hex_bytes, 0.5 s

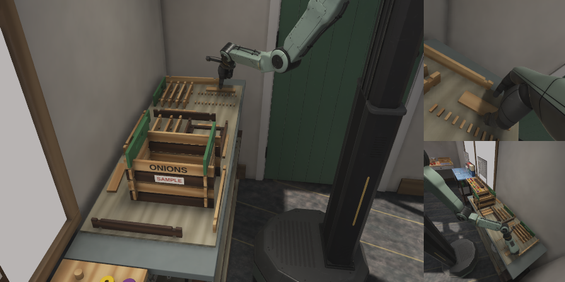R 45 889 1773, -13 99 2, 15 0 99, 28, tips 20 24 149, 19 89 149, 8 52 89, -13 48 79. Base. Camera 948, 0 58 81, 100 1 0

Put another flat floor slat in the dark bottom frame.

7F08128A4800800800C31800800800800800800800800800800800800800800800
